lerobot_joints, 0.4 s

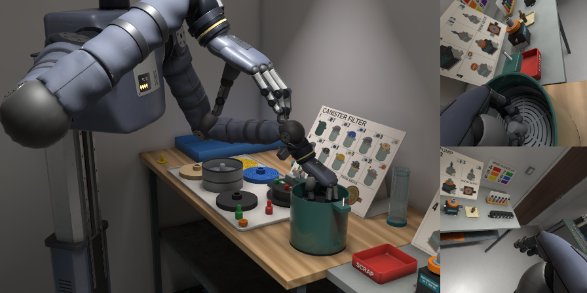R joints 75 68 -43 129 -105 99 -127, 448 -278 1361, 0 0 -100, 100 0 0, 96, tips 15 -12 123, 21 106 124, 4 106 125, -13 107 122, -28 104 102. L joints 9 29 -19 100 23 -65 10, 514 246 964, -5 4 -100, -98 21 6, 12, tips 14 -32 125, 23 -58 125, 6 -61 124, -10 -43 56, -22 -42 51. Torso joints 924. Base. Camera 667 -1116 1578, -29 91 -31, 95 31 -1
{"right_j1.pos": 74.7, "right_j2.pos": 67.8, "right_j3.pos": -42.9, "right_j4.pos": 129.2, "right_j5.pos": -105.5, "right_j6.pos": 98.6, "right_j7.pos": -127.5, "right_grip.pos": 100, "right_thumb_x.pos": 14.9, "right_thumb_y.pos": -12.0, "right_thumb_z.pos": 123.1, "right_index_x.pos": 21.1, "right_index_y.pos": 105.6, "right_index_z.pos": 124.2, "right_middle_x.pos": 3.9, "right_middle_y.pos": 106.3, "right_middle_z.pos": 125.3, "right_ring_x.pos": -12.5, "right_ring_y.pos": 106.7, "right_ring_z.pos": 121.6, "right_little_x.pos": -28.1, "right_little_y.pos": 104.4, "right_little_z.pos": 102.2, "left_j1.pos": 8.8, "left_j2.pos": 28.9, "left_j3.pos": -18.9, "left_j4.pos": 100.2, "left_j5.pos": 23.0, "left_j6.pos": -65.4, "left_j7.pos": 10.1, "left_grip.pos": 13, "left_thumb_x.pos": 14.2, "left_thumb_y.pos": -32.2, "left_thumb_z.pos": 124.7, "left_index_x.pos": 23.4, "left_index_y.pos": -57.7, "left_index_z.pos": 125.1, "left_middle_x.pos": 6.0, "left_middle_y.pos": -61.1, "left_middle_z.pos": 124.1, "left_ring_x.pos": -10.3, "left_ring_y.pos": -43.0, "left_ring_z.pos": 55.6, "left_little_x.pos": -22.0, "left_little_y.pos": -41.9, "left_little_z.pos": 50.7, "t1.pos": 923.5, "forward.pos": 0.0, "left.pos": 0.0, "turn_left.pos": 0.0}

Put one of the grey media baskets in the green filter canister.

{"right_j1.pos": 74.7, "right_j2.pos": 67.8, "right_j3.pos": -42.9, "right_j4.pos": 129.2, "right_j5.pos": -105.5, "right_j6.pos": 98.6, "right_j7.pos": -127.5, "right_grip.pos": 100, "right_thumb_x.pos": 14.9, "right_thumb_y.pos": -12.0, "right_thumb_z.pos": 123.1, "right_index_x.pos": 21.1, "right_index_y.pos": 105.6, "right_index_z.pos": 124.2, "right_middle_x.pos": 3.9, "right_middle_y.pos": 106.3, "right_middle_z.pos": 125.3, "right_ring_x.pos": -12.6, "right_ring_y.pos": 106.7, "right_ring_z.pos": 121.6, "right_little_x.pos": -28.2, "right_little_y.pos": 104.3, "right_little_z.pos": 102.2, "left_j1.pos": 7.5, "left_j2.pos": 26.3, "left_j3.pos": -20.6, "left_j4.pos": 91.1, "left_j5.pos": 20.8, "left_j6.pos": -55.9, "left_j7.pos": 8.3, "left_grip.pos": 0, "left_thumb_x.pos": 15.9, "left_thumb_y.pos": -44.2, "left_thumb_z.pos": 121.3, "left_index_x.pos": 22.4, "left_index_y.pos": -52.8, "left_index_z.pos": 123.5, "left_middle_x.pos": 5.9, "left_middle_y.pos": -56.6, "left_middle_z.pos": 122.3, "left_ring_x.pos": -10.5, "left_ring_y.pos": -43.2, "left_ring_z.pos": 55.2, "left_little_x.pos": -21.4, "left_little_y.pos": -41.5, "left_little_z.pos": 51.6, "t1.pos": 923.6, "forward.pos": 0.0, "left.pos": 0.0, "turn_left.pos": 0.0}
